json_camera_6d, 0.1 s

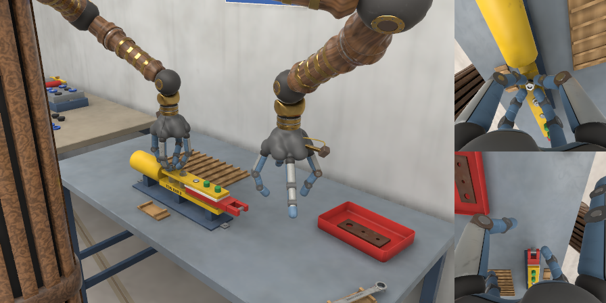R 154 103 1144, 0 92 39, -100 1 0, 79, tips 0 -50 179, 144 0 160, 0 49 179, -144 0 160. L -188 42 1465, 0 92 38, 32 -36 88, 27, tips 0 23 179, 23 0 179, -1 -24 179, -24 0 179. Base. Camera 735, 0 -92 -38
{"right": {"position": [0.154, 0.103, 1.144], "rotation": [0.005, 0.388, -0.921, -1.000, 0.005, -0.003], "gripper": 0.079, "thumb": [0.000, -0.050, 0.179], "index": [0.144, 0.000, 0.160], "middle": [0.000, 0.049, 0.179], "ring": [-0.144, 0.000, 0.160]}, "left": {"position": [-0.188, 0.042, 1.465], "rotation": [-0.948, -0.124, 0.294, 0.319, -0.361, 0.876], "gripper": 0.027, "thumb": [0.000, 0.023, 0.179], "index": [0.023, 0.000, 0.179], "middle": [-0.001, -0.024, 0.179], "ring": [-0.024, 0.000, 0.179]}, "base": [0.000, 0.000, 0.000]}

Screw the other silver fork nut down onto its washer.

{"right": {"position": [0.154, 0.103, 1.144], "rotation": [0.005, 0.388, -0.922, -1.000, 0.006, -0.003], "gripper": 0.080, "thumb": [0.000, -0.050, 0.179], "index": [0.147, 0.000, 0.156], "middle": [0.000, 0.050, 0.179], "ring": [-0.146, 0.000, 0.157]}, "left": {"position": [-0.189, 0.042, 1.465], "rotation": [-0.991, 0.054, -0.126, -0.137, -0.379, 0.915], "gripper": 0.027, "thumb": [0.000, 0.023, 0.178], "index": [0.024, 0.000, 0.179], "middle": [-0.001, -0.024, 0.179], "ring": [-0.024, 0.000, 0.179]}, "base": [0.000, 0.000, 0.000]}
